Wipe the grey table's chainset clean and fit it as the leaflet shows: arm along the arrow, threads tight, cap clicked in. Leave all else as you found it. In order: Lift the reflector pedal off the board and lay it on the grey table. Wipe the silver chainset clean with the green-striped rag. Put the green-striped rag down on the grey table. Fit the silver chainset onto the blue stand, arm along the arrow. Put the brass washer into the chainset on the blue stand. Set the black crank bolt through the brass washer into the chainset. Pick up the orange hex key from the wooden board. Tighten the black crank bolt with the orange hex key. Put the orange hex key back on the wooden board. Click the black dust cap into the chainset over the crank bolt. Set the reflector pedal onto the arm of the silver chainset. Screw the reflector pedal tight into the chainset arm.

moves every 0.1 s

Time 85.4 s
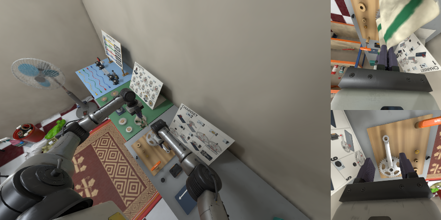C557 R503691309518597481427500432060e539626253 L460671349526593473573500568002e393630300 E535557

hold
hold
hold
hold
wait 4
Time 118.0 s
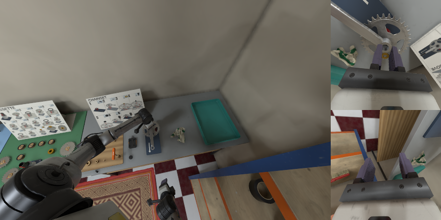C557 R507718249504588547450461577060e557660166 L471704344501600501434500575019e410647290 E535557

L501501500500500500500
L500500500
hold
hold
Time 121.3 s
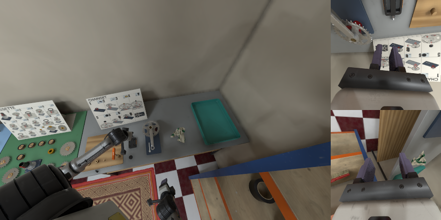C557 R507718249504588547450461577060e557660166 L437690322499591541400497505020e380643245 E535557

L447500473497470496500
L447501471497471497500
L447501469498472498500
L450504467498473499500
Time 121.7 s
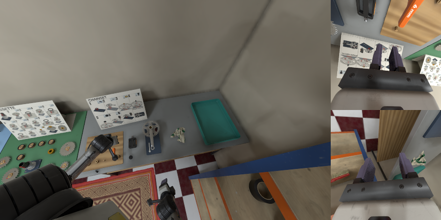C557 R507718249504588547450461577060e557660166 L413690309487593534408501462020e378638223 E535557

L454507467498475499500e505488459
L460514466498476497500e508489463
L466522465497478495500
L473531462495479493500
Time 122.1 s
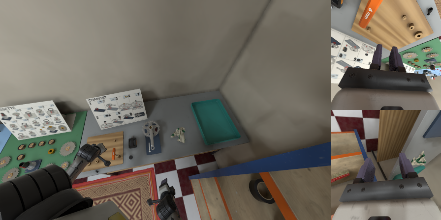C557 R507718249504588547450461577060e557660166 L395696294481595525428503431020e382634206 E535557

L479537462494480492500
L483541461494481492500
L484542461493482492500
L485542460492482492500
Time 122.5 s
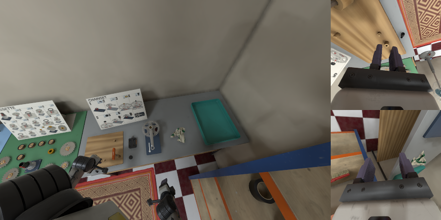C557 R507718249504588547450461577060e557660166 L387714277488599510452504413020e390634198 E535557

L486539464493483494500
L491524478496489496500
L498507493
hold
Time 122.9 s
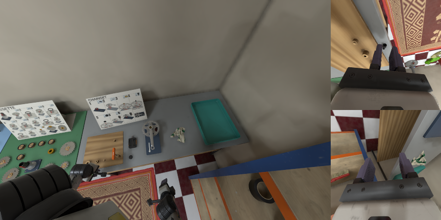C557 R507718249504588547450461577060e557660166 L383724267494600503467500406020e393636196 E535557

L500500500
L500503500
L499518501500499501500e501507509
L498532502500497500500
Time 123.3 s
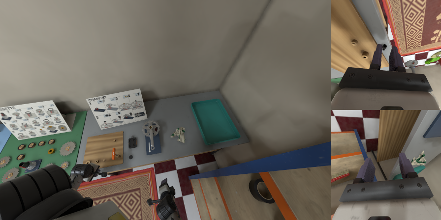C557 R507718249504588547450461577060e557660166 L383728267493600503468500405020e393637198 E535557

L499529501
L500518500
L499508499
hold
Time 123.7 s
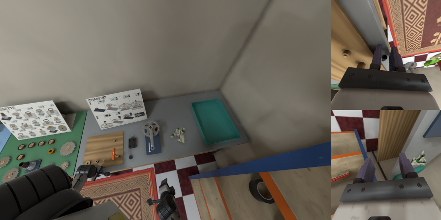C557 R507718249504588547450461577060e557660166 L383737267494600502469500405020e395641202 E535557

L500500500
L500500500500500501494
hold
hold
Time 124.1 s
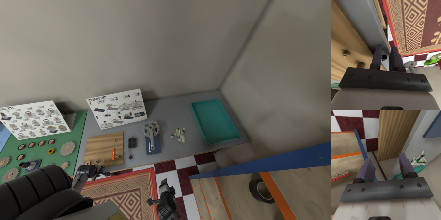C557 R507718249504588547450461577060e557660166 L383737267493600502469500405017e395641202 E535557

hold
L500500500500500499495
hold
L500499500
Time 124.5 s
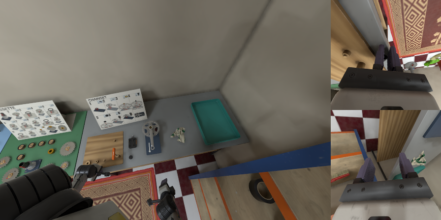C557 R507718249504588547450461577060e557660166 L383737267494600502469500405012e395641202 E535557

L500492500500500501496
L500482500
L500473499
L501469500
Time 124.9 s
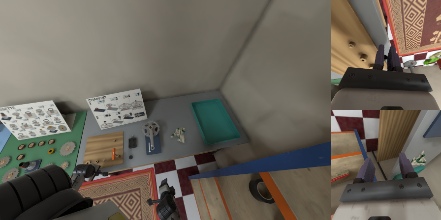C557 R507718249504588547450461577060e557660166 L383728267493600502469500405012e394638198 E535557

L501480500
hold
L500500500
hold
hold
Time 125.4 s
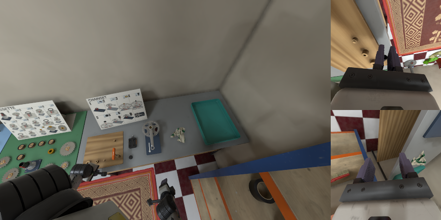C557 R507718249504588547450461577060e557660166 L383724267493600502469500405012e393636196 E535557

hold
L511482515503499501500
L522464530507499502500
L527458536509499503500
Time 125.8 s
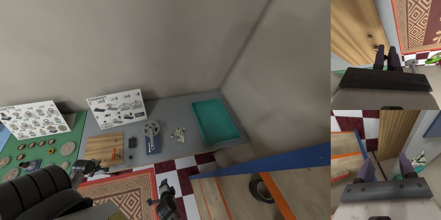C557 R507718249504588547450461577060e557660166 L389714275491599509470506405012e395636196 E535557

L527460535509499503500
L528462535509499501500
L531466535508498499500e507514514
L537474534505499495500
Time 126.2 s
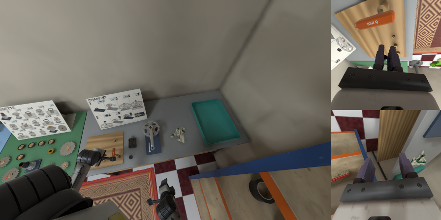C557 R507718249504588547450461577060e557660166 L402698290490597521473517405012e399641199 E535557

L542482534503499490500
L546490534501499485500
L550496534500500482500
L551499535498500481500e516521539
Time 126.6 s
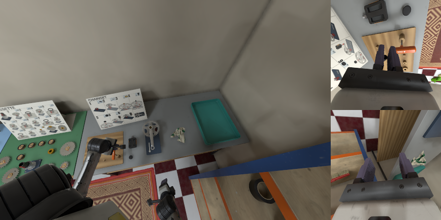C557 R507718249504588547450461577060e557660166 L423695305512597522478524405012e405651212 E535557

L550499536497500481500
L548499537497501481500
L548499537496501481500
L545500536494501479500
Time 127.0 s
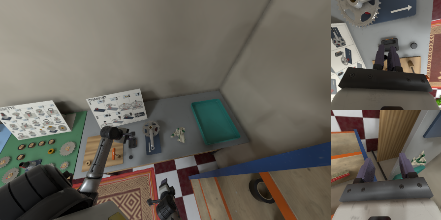C557 R507718249504588547450461577060e557660166 L444695322540590516484524404012e414659231 E535557

L542502535492501477500
L539504531490502476500
L538506528489503474500
L536507527488503472500
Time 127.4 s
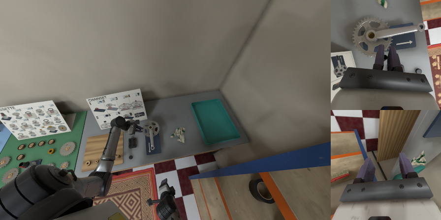C557 R507718249504588547450461577060e557660166 L461697335572569500488513402012e424662251 E535557

L533507525487504472500
L528506522489504475500
L522504518491502480500
L515504512494501486500
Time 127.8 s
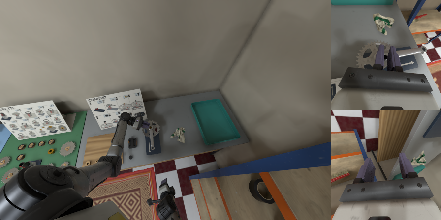C557 R507718249504588547450461577060e557660166 L473699345591539488486502401012e432660270 E535557

L510503508496501491500
L506502504497501495500
L503501503499501497500
hold
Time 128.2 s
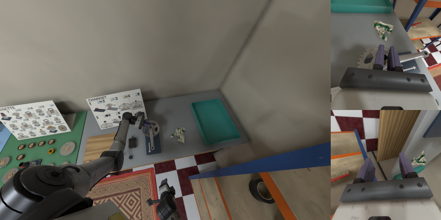C557 R507718249504588547450461577060e557660166 L475700346594531486485500401012e435658276 E535557

hold
hold
L500505500
L501510500
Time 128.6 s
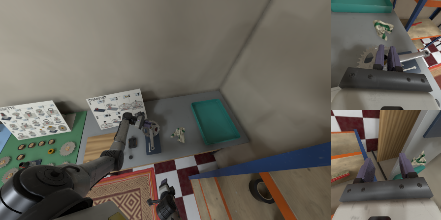C557 R507718249504588547450461577060e557660166 L475701347594531486485500401012e435658277 E535557

L501512500
L500512499499500499500
L500510500
L500507500
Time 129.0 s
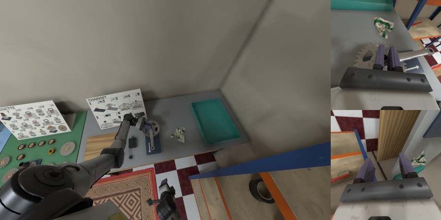C557 R507718249504588547450461577060e557660166 L476706347594530485485500401012e435657279 E535557

L500504500
L499502500
L499502500
hold
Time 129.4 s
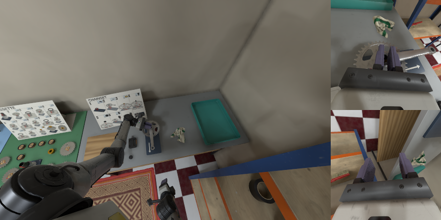C557 R507718249504588547450461577060e557660166 L475707346594530485485500401012e435657280 E535557

L500501500
hold
hold
L500500500500500500516
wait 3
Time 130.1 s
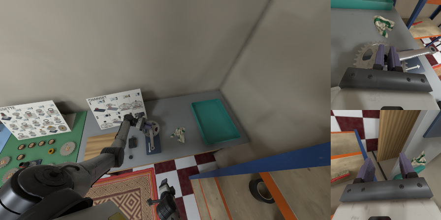C557 R507718249504588547450461577060e557660166 L475707346594530485485500401015e435657280 E535557

hold
hold
L500499500
L498492499
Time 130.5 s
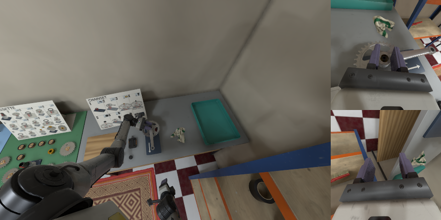C557 R507718249504588547450461577060e557660166 L475707346594530485485500401028e435657280 E535557

L495483500
L489475502
L484473503
L489483502500500500500
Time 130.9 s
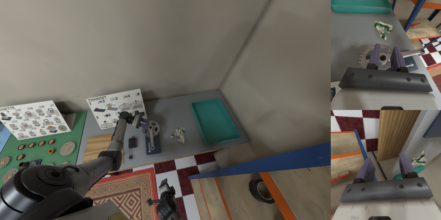C557 R507718249504588547450461577060e557660166 L471697347594530485485500401028e432658276 E535557

hold
L500500499
hold
L499500500
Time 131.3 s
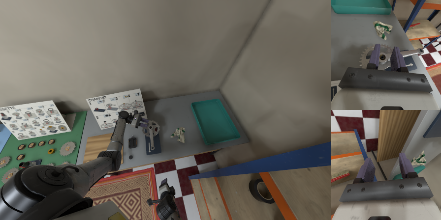C557 R507718249504588547450461577060e557660166 L470696347594530486485500401028e432658276 E535557

hold
L496501496505500505514
L486502487514501515500
L478504480520503522500
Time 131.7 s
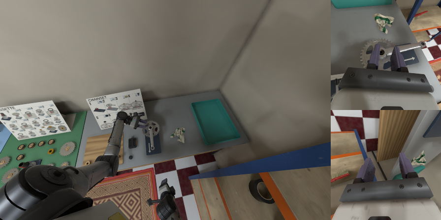C557 R507718249504588547450461577060e557660166 L466697343588546490483511402028e429660270 E535557

L476504479521504524500
L476503480520505524500
L475502478520507523500
L473502476519509523500e476498465
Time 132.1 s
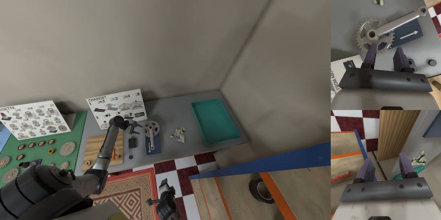C557 R507718249504588547450461577060e557660166 L456698335568573500469530410042e418661254 E535557

L470502475518511523500e474495466
L469501473517513523500
L467500471515515523500
L465500469513517523500
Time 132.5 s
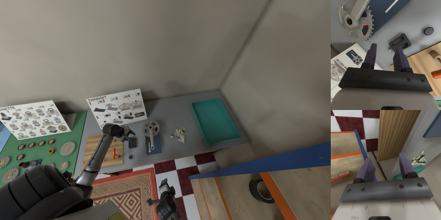C557 R507718249504588547450461577060e557660166 L442698323540591511441535427042e406657238 E535557

L464499468511519522500
L463499465506521521500
L462499462501523519500
L460499460495524516500
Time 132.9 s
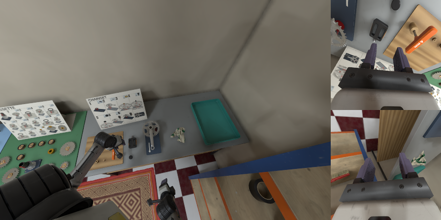C557 R507718249504588547450461577060e557660166 L424698305511599511410515459042e389647226 E535557

L459499458490525514500
L468498468491520510500
L485499485495510505500
hold
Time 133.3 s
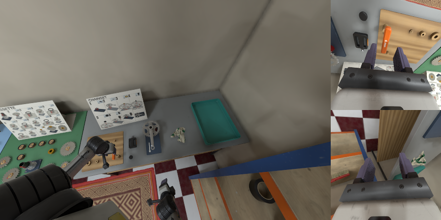C557 R507718249504588547450461577060e557660166 L413697294500600500402500480042e375635223 E535557

hold
hold
L500519500
L501535500
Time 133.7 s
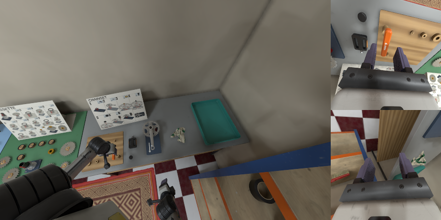C557 R507718249504588547450461577060e557660166 L413703294500600500402500480042e376636224 E535557

L501531500
L500518500
L500508501
L500502500
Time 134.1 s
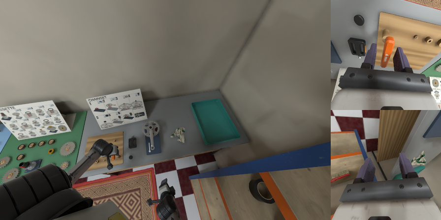C557 R507718249504588547450461577060e557660166 L414710295500600500402500480042e379639224 E535557

hold
L500500500500500500460
L500500500500500500460
L500500500500500500460
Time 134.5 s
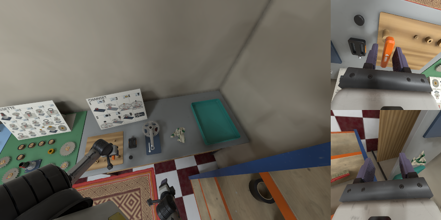C557 R507718249504588547450461577060e557660166 L414710294500600500402500480032e379639224 E535557

L500500500500500500463
L500500500
hold
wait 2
L500499500
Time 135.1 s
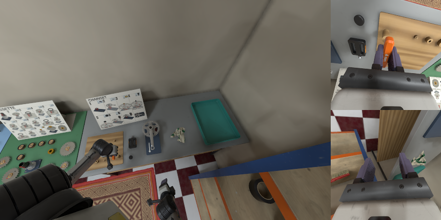C557 R507718249504588547450461577060e557660166 L414710294500600500402500480015e379639224 E535557

L500492500
L500484500
L500476500
L500470500
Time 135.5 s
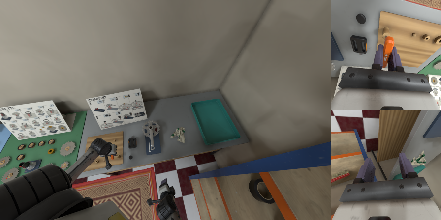C557 R507718249504588547450461577060e557660166 L414703294500600500402500480015e377637224 E535557

L499467500
L500468500
L500481500
L500494500
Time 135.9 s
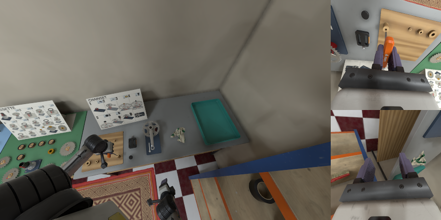C557 R507718249504588547450461577060e557660166 L413691294500600500402500480015e374634224 E535557

hold
hold
L517498522507491500500
L534494542514482500500
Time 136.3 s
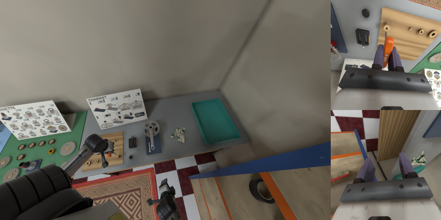C557 R507718249504588547450461577060e557660166 L416690298499600504403500475015e377637225 E535557

L543492548515479499500
L542492546514479497500
L543492542510479494500
L548492539506478492500
